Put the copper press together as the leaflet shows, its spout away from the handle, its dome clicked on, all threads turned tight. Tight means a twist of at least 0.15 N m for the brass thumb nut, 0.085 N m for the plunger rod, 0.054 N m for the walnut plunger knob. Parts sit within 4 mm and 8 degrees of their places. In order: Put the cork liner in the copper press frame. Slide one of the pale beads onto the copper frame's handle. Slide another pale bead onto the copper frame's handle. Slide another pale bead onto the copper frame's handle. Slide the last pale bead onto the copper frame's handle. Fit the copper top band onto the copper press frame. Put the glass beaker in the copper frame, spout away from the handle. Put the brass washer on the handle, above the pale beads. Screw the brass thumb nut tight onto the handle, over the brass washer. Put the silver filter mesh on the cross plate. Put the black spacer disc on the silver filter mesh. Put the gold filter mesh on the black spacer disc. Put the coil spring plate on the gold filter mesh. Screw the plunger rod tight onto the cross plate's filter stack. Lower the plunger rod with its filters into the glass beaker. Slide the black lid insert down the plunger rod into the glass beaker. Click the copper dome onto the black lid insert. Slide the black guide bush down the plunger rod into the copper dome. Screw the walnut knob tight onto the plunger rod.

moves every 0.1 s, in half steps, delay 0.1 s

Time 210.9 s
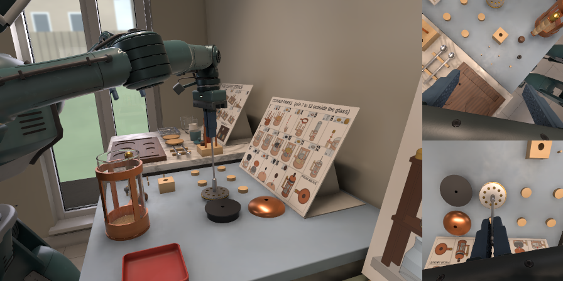C514 R494547438499600500479500598005e468495368 L424518492531591472432500426098e345508521

R501510499500622500500
R501510499500620500500
R501510499500620500500e499490496
R503510500500620500500
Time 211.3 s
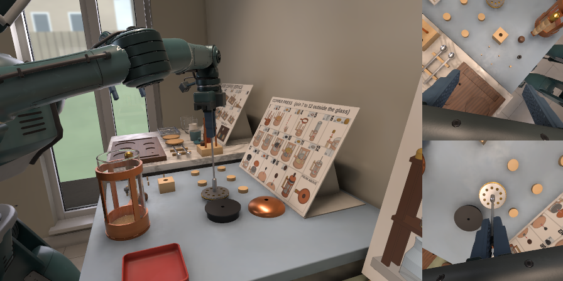C514 R494547438500600500554500584005e468493367 L424518492531591472432500426098e345508521

R503510500500620500500
R501510499500620500500
R501510499500622500500
R501510499500620500500
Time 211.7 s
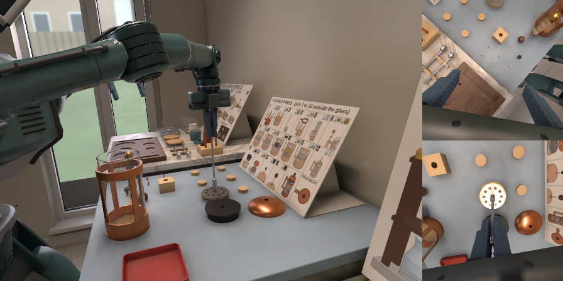C514 R494547438500600501599500510005e467491367 L424518492531591472432500426098e345508521

R501510499500620500500
R501510499500622500500
R499510499500622500500e496486504
R499510499500620500500
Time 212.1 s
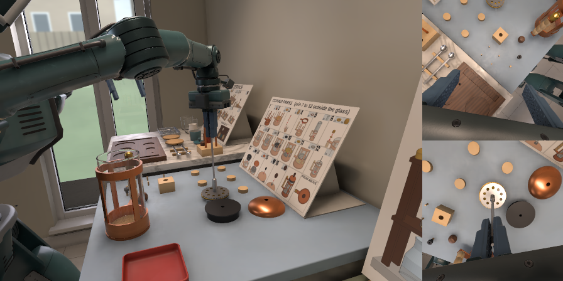C514 R494547438500600501570500429005e467489367 L424518492531591472432500426098e345508521

R500510500499620501500
R500510500499620501500
R497510500499622501500
R499510499500622500500
